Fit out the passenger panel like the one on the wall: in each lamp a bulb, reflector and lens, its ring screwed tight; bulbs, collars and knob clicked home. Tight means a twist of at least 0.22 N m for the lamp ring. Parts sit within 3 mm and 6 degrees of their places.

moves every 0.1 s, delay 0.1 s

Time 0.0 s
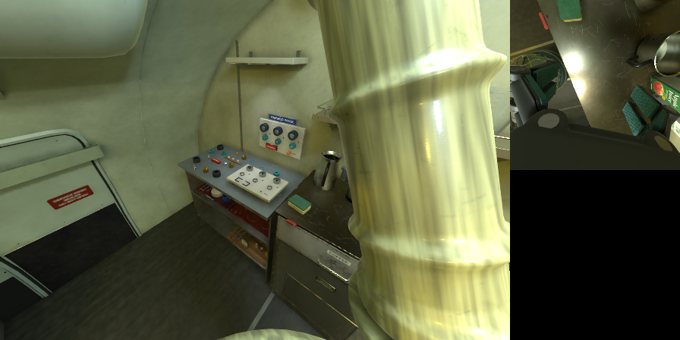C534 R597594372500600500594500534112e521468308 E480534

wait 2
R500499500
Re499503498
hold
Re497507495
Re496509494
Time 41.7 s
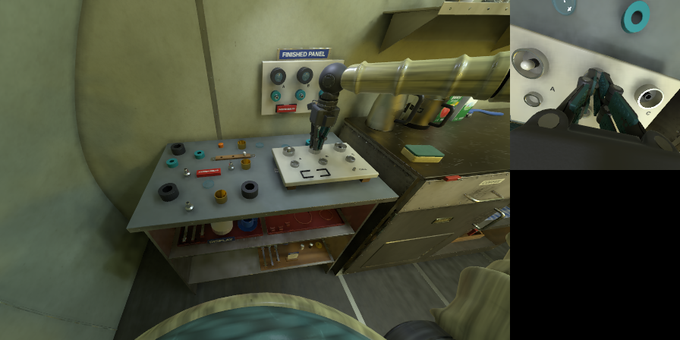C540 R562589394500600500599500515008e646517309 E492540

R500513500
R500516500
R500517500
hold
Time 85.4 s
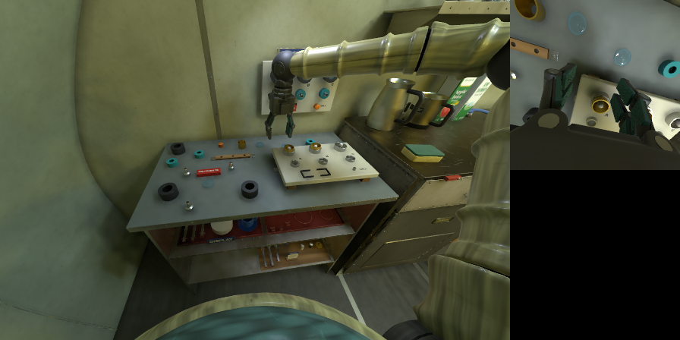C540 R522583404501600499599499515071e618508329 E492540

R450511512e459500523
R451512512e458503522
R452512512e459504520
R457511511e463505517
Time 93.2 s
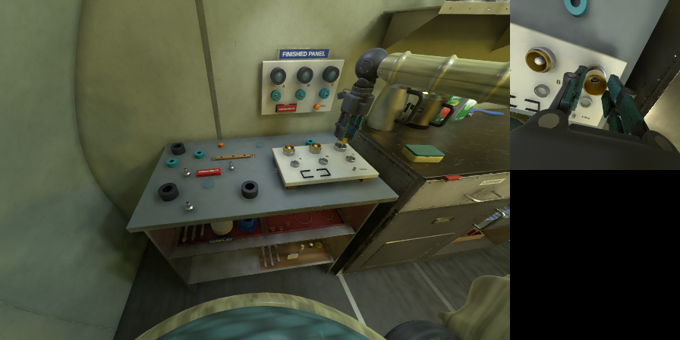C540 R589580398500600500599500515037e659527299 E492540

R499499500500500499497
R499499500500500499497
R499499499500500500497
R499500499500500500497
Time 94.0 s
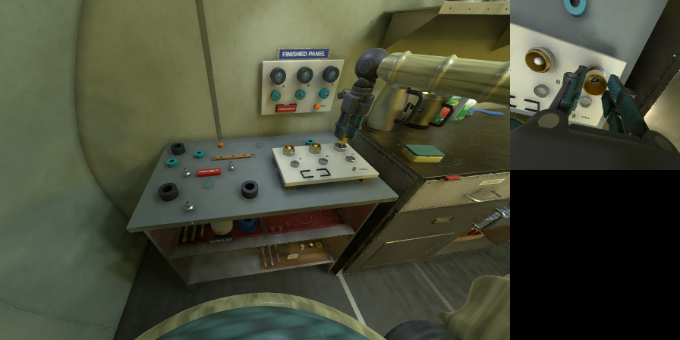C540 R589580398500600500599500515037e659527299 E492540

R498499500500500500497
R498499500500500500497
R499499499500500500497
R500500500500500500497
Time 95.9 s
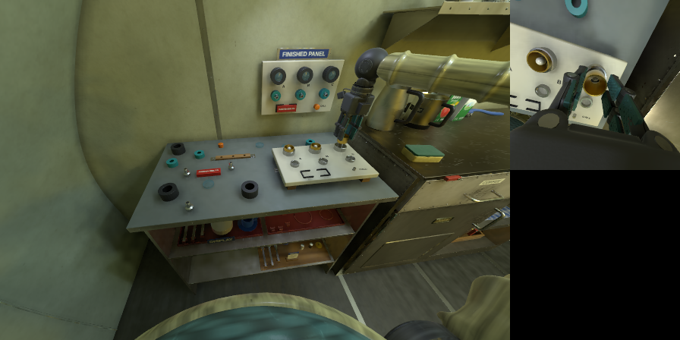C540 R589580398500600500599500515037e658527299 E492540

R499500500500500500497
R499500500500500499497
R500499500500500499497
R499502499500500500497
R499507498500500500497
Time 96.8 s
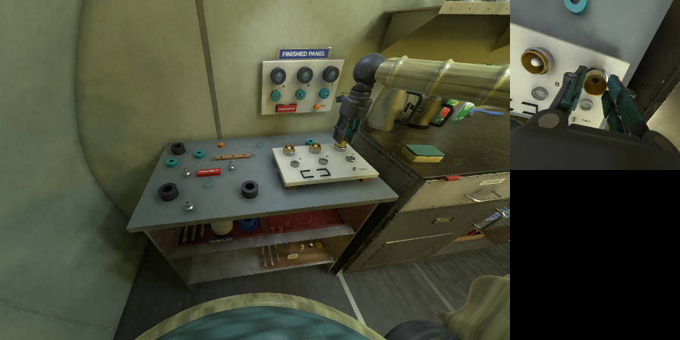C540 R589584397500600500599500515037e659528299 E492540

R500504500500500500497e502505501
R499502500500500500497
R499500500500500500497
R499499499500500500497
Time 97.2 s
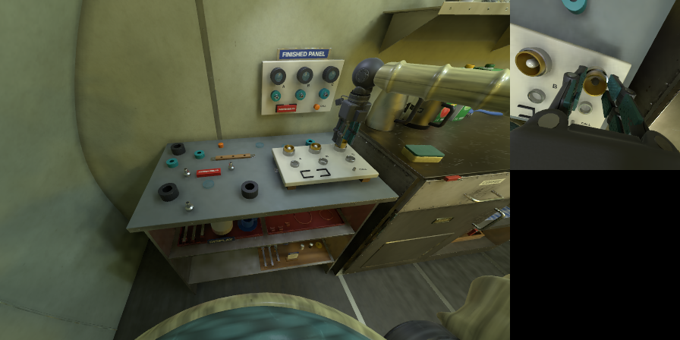C540 R589586397500600500599500515037e660529300 E492540

hold
R500501500
R500503500
R499505500
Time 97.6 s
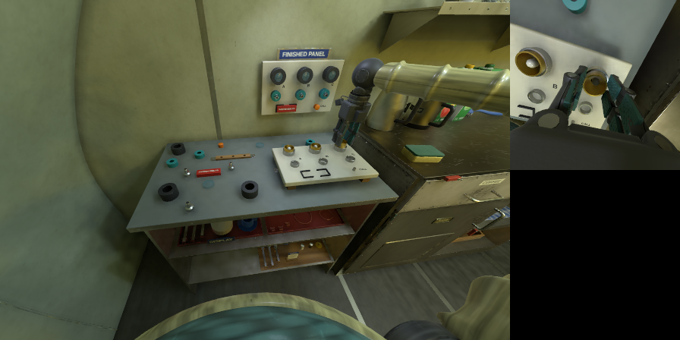C540 R589586397500600500599500515037e660530300 E492540

R499505500
R499504500
hold
R499501499500500500515
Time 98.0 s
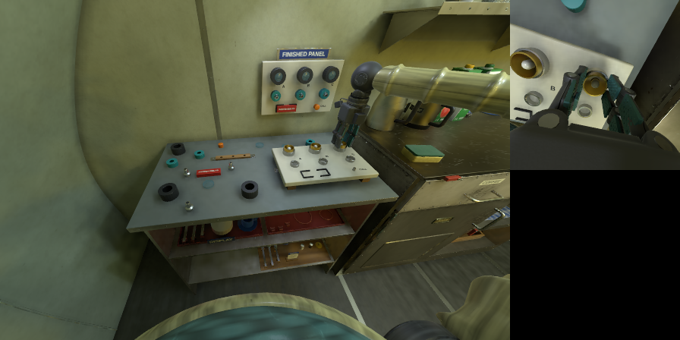C540 R589589397500600500599500515037e660530300 E492540

hold
hold
R500499500
R500499500
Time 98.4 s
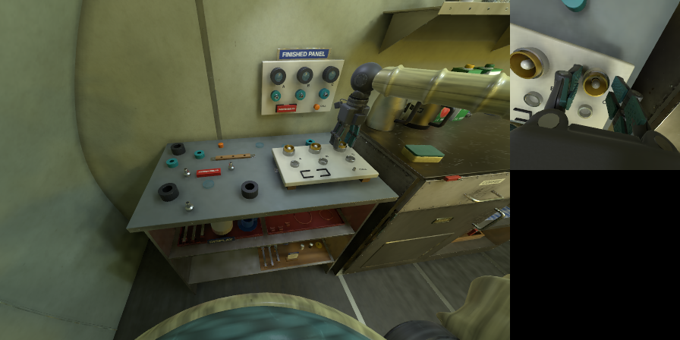C540 R589589397500600500599500515053e660530300 E492540

hold
hold
R499492500
R497485500500500500518
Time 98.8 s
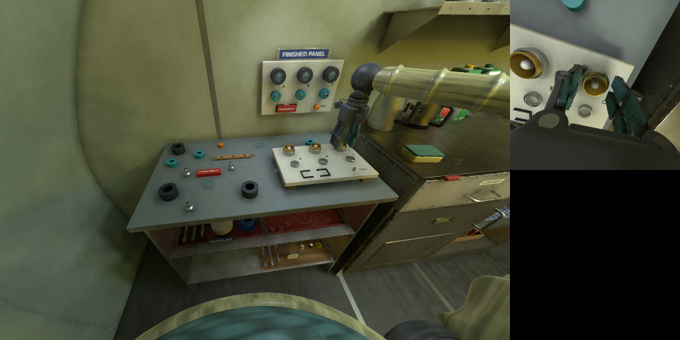C540 R589589397500600500599500515053e660530300 E492540

R490480501
R481481504
R469486507e482485516
R459492509e476484522
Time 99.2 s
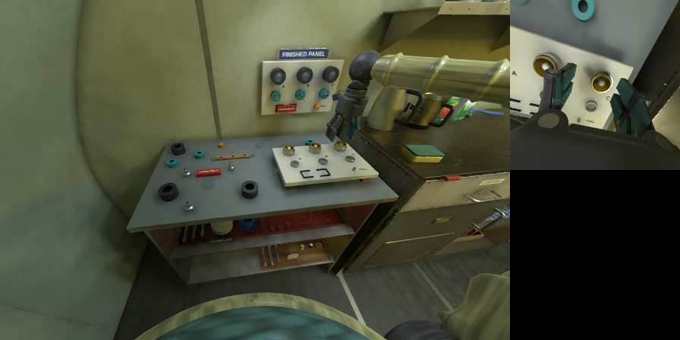C540 R581580399500600500599500515071e655524303 E492540

R452498511e471482526
R447501512e467482528
R446505512e466485529
R446507512e465488529
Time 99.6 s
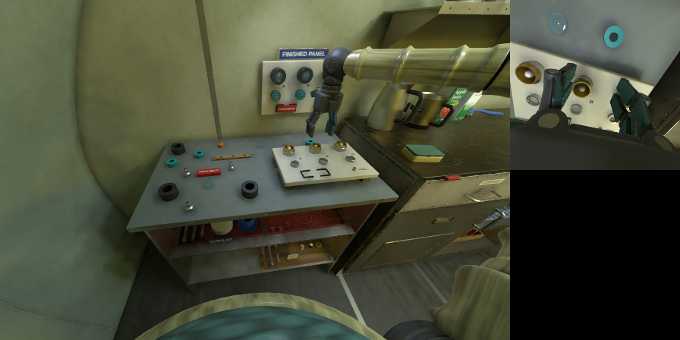C540 R563580403501600500599500515070e645518312 E492540

R447508512e464489528
R447510511e463492528
R446510511e461493527
R447511512e460495527
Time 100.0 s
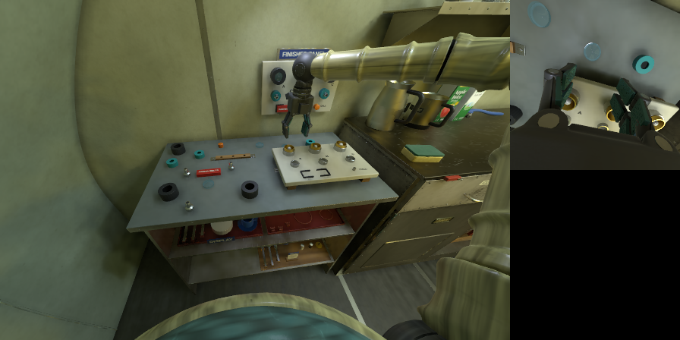C540 R537585409501600499599499515071e624512328 E492540

R447512512e460497526
R448511512e459499525
R453510510e463501521
R461509508e468501517
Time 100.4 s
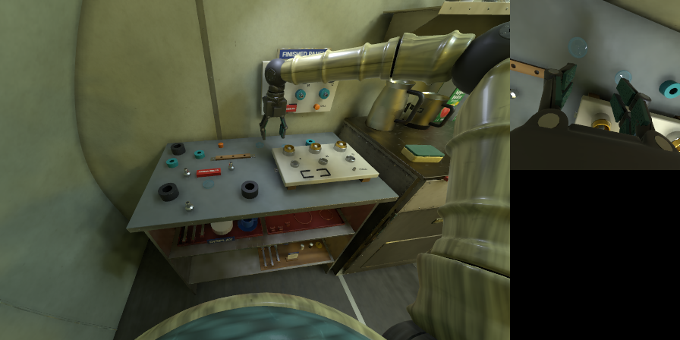C540 R517589413501600499599500515071e610511336 E492540

R473506507e477501512
R482504504e486502508
R492501502
R498500500
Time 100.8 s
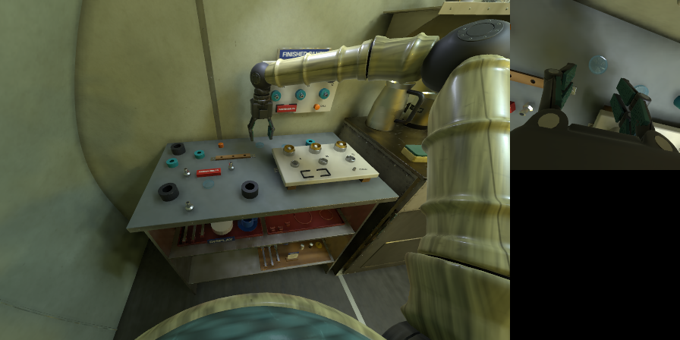C540 R507592416500600500599500515070e599512342 E492540

hold
hold
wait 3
R501500500
hold
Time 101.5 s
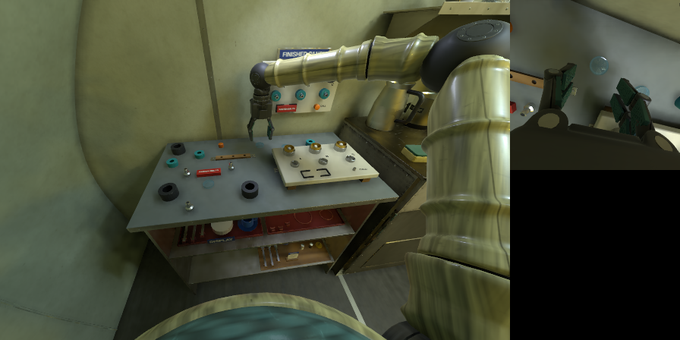C540 R507592416500600500599500515071e600512342 E492540

hold
hold
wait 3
R499505505500500500484
R499511510
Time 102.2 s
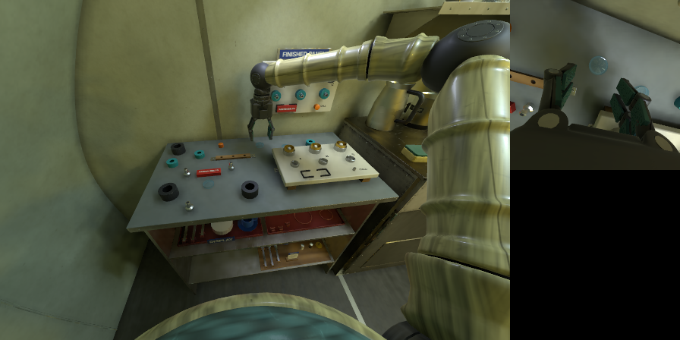C540 R507592416500600500599500515071e600512342 E492540

R498521512
R499526511e494513510
R499524507e497512508
R500517502e499508505
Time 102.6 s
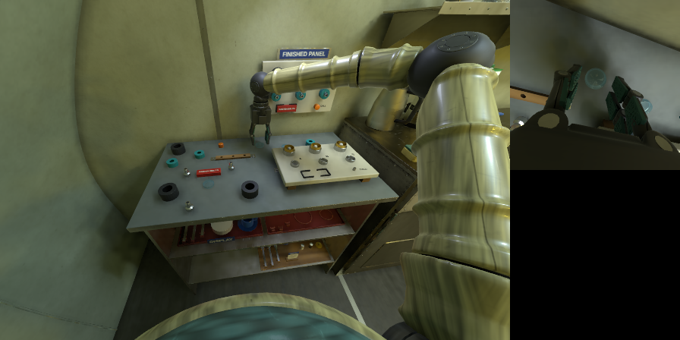C540 R507601421500600500599500515055e597516345 E492540

R500508499e500503502
R499503499e500501501
hold
hold
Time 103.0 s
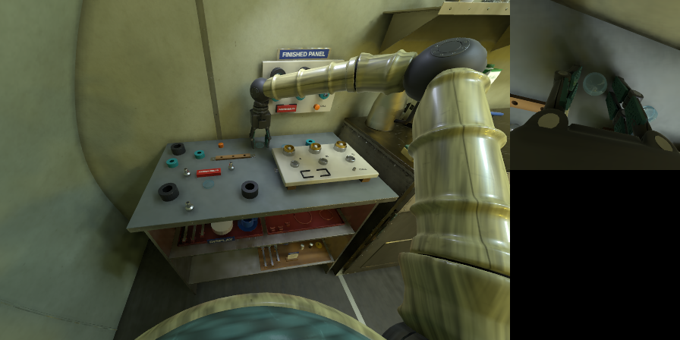C540 R506605421500600500599500515055e597518347 E492540

R500499500500500500480
hold
hold
hold
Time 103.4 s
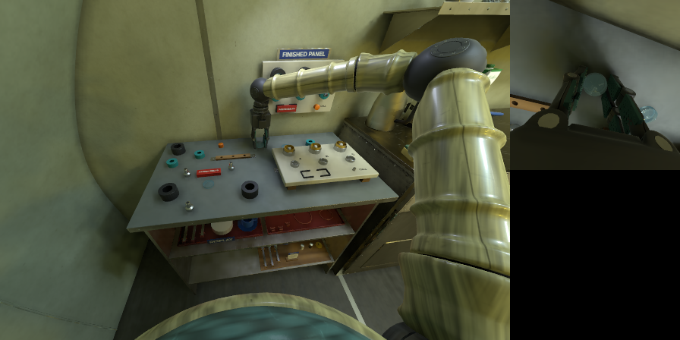C540 R506605421500600500599500515037e597518347 E492540

R500500499
hold
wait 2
R500494500
R500486499
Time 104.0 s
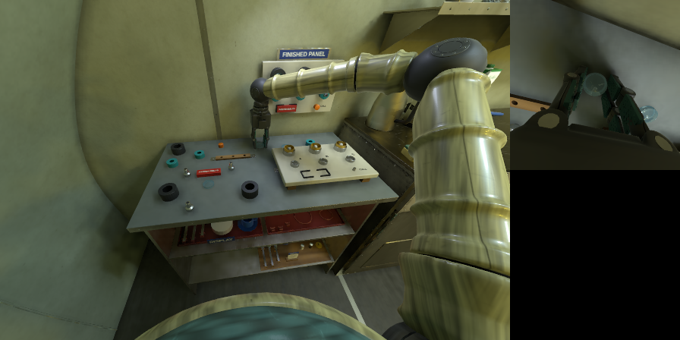C540 R506605421500600500599500515037e597518347 E492540

R501479496
R502475492e506490492
R505472489e509490490
R508471489e511488488
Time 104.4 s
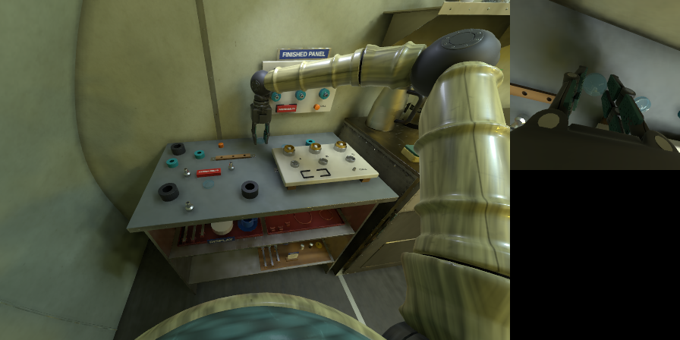C540 R507597419500600500599500515037e598514344 E492540

R510474492e510490489
R510480494e509493491
R512486489e513494489
R517487482e520494486
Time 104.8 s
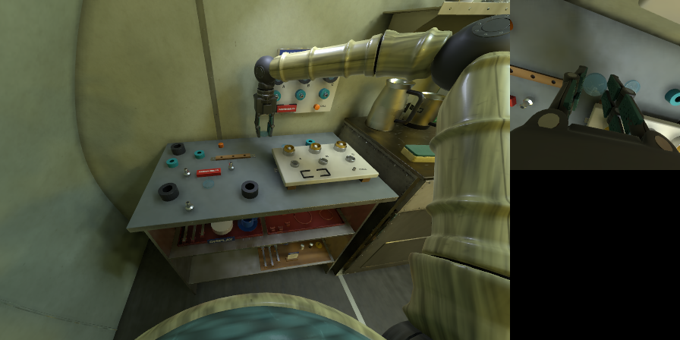C540 R511586416500600500599500515037e603510339 E492540

R523489474e528494481
R527494469e533496478
R530499466e536499476
R531502466e537503476
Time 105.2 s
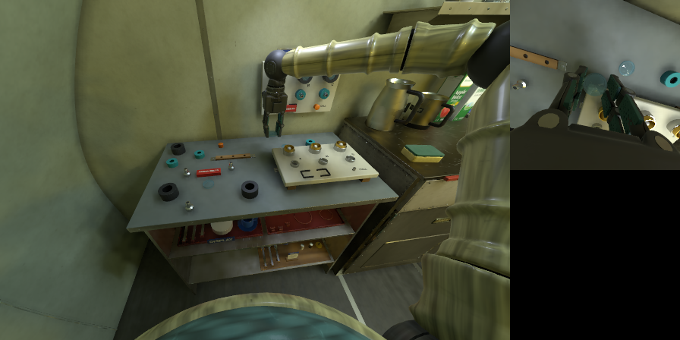C540 R522582404500600500599500515037e618508329 E492540

R527504469e532504478
R522504475e526504482
R515503482e518504487
R510502488e511502492
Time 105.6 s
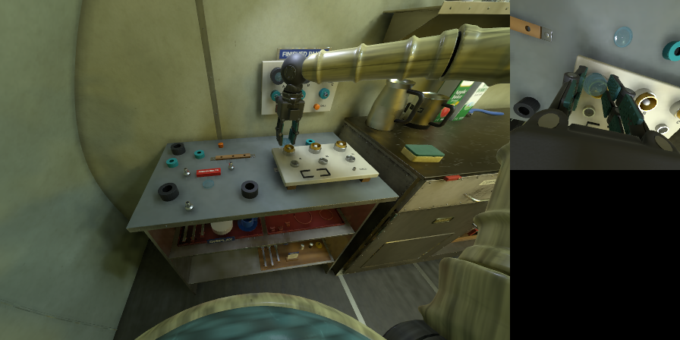C540 R532583392500600501599500515037e628509322 E492540

Re505501497
R501500498
hold
hold
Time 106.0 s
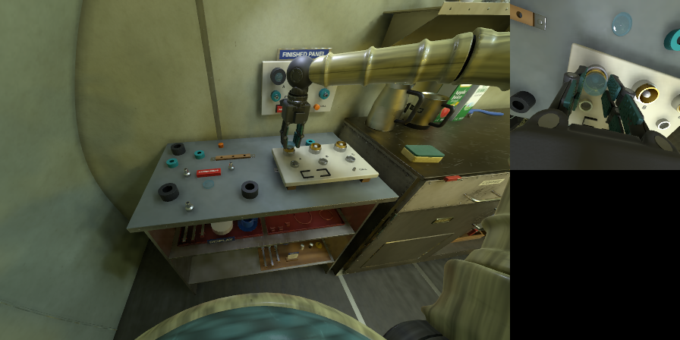C540 R535584389500600500599500515037e632510319 E492540

hold
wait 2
R500503501
R499505502
R499506501
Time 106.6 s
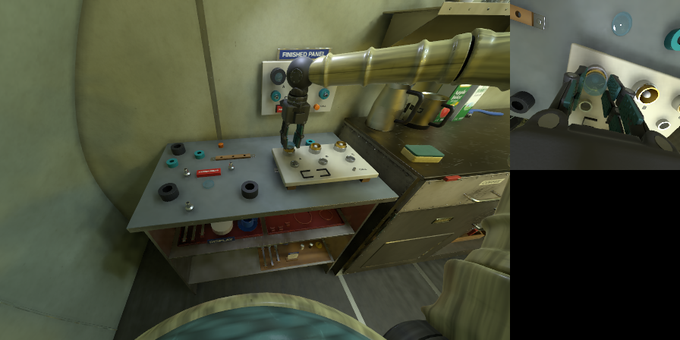C540 R535585390500600500599500515037e631510320 E492540

R499505500
R500503499
R500502500500501500515
hold
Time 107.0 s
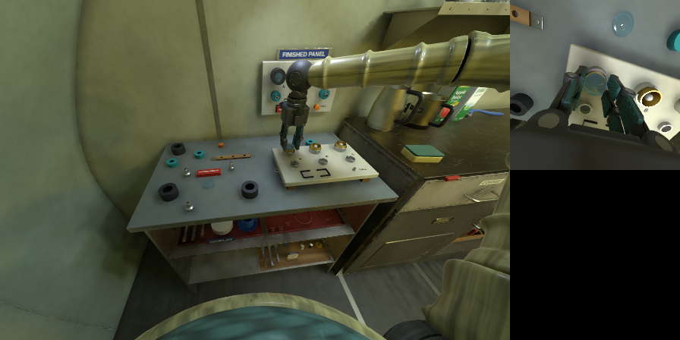C540 R535587390500600500599500515042e631510320 E492540

hold
hold
hold
hold
R499492500
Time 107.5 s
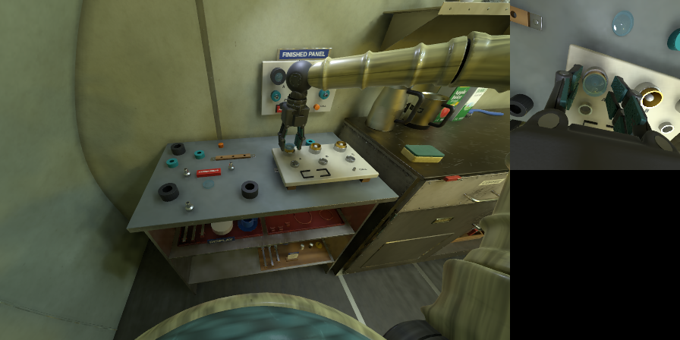C540 R535587390500600500599500514052e631510320 E492540

R498485499500500500518
R491483495e495494499
R482485491e490492502
R470490486e482488505
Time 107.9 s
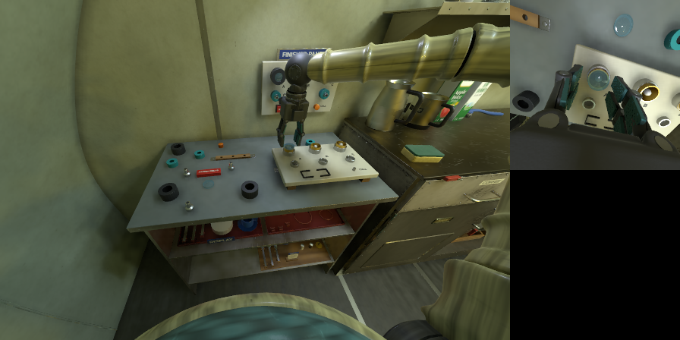C540 R532581389500600500599500514052e630508319 E492540

R459494481e475486509
R453500478e471486511
R452504479e468487513
R452507478e466488513
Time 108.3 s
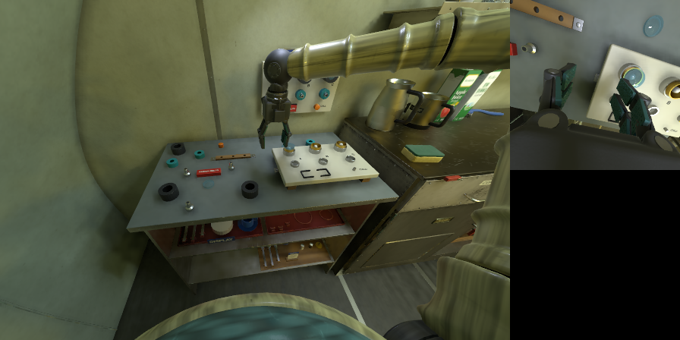C540 R515580381501600500599500514070e621503323 E492540

R452509478e465489513
R452510478e463490513
R452510478e462491513
R452511477e460492512
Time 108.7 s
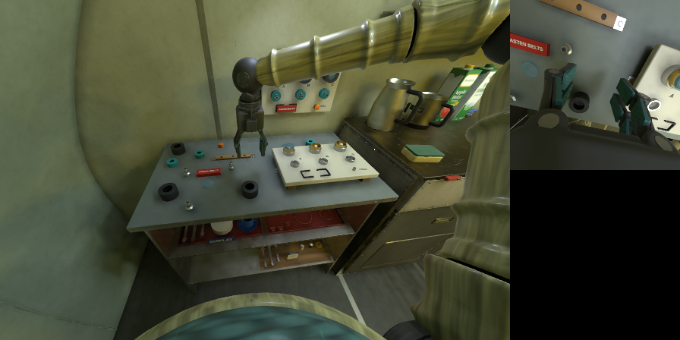C540 R492584370501600500599499514070e601496329 E492540

R452511477e459493512
R452511478e458494511
R454511479e458495509
R459509481e461496507
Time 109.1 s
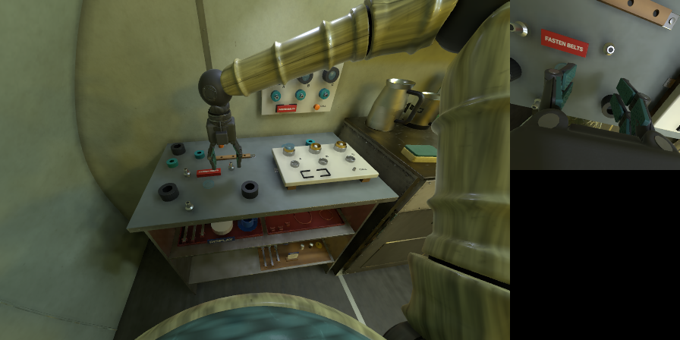C540 R474589361501600500599499514070e587494333 E492540

R465507484e467498506
R475505489
R485504493
R493501497
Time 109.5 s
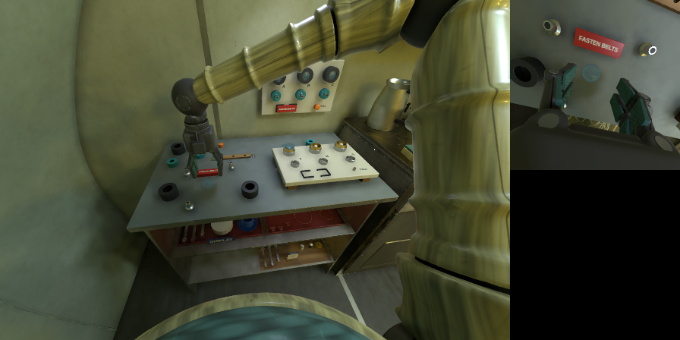C540 R460592355501600500599499514070e571492335 E492540

hold
hold
hold
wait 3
R499506500500500500484
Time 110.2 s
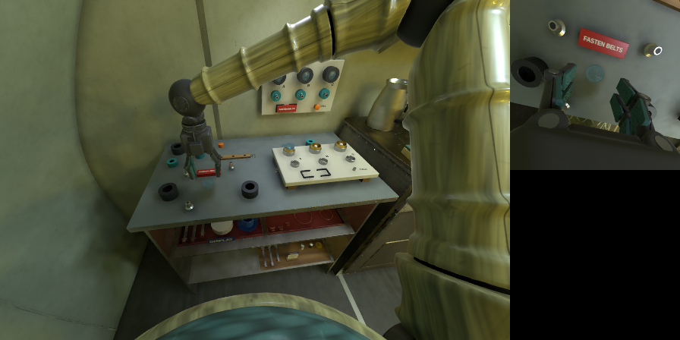C540 R460592355500600500599500514070e571492335 E492540

R499514500
R499522501e494509508
R500526501e494511510
R500523500e494509508
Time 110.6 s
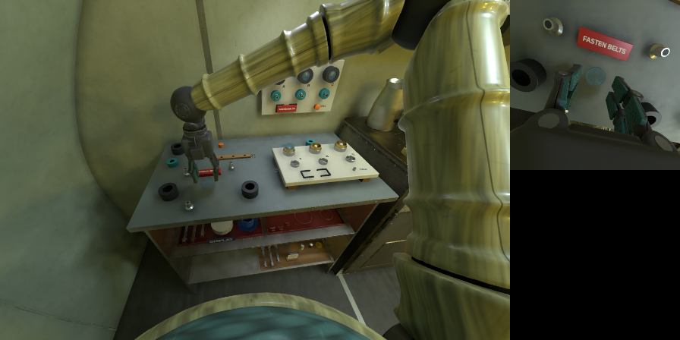C540 R459598355500600500599500514054e569495338 E492540

R500515500
R500507499
R500503500
hold
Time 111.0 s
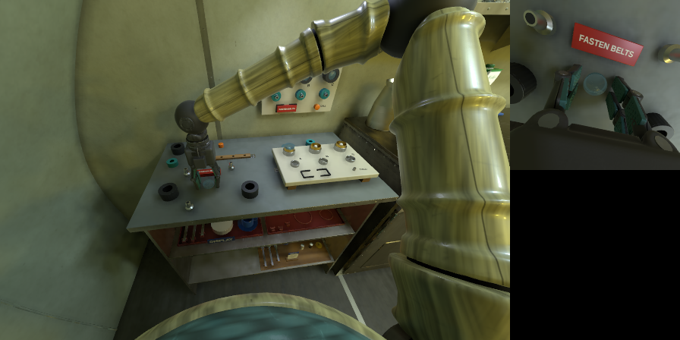C540 R459604355500600500599500514054e568496340 E492540

hold
R500500500500500500480
hold
hold
